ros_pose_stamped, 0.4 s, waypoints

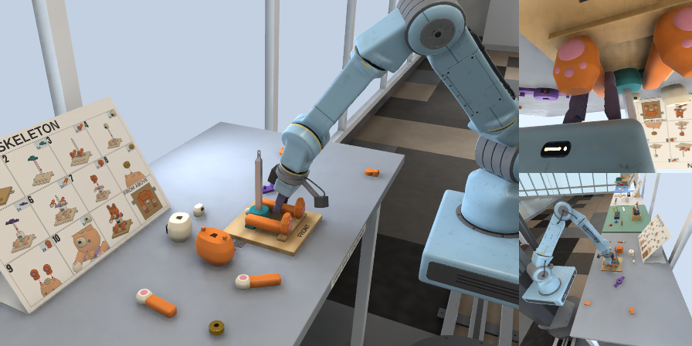R 507 239 39, 31 0 -95, 0 100 0, 23. Camera 103 1110 599, 41 -80 -44, -89 -46 0
pose: {position: {x: 0.5072, y: 0.2389, z: 0.0390}, orientation: {x: 0.000, y: 0.988, z: 0.001, w: 0.156}}
gripper: {position: 0.0230}

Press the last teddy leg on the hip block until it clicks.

pose: {position: {x: 0.5083, y: 0.2395, z: 0.0255}, orientation: {x: -0.001, y: 0.989, z: -0.002, w: 0.151}}
gripper: {position: 0.0135}
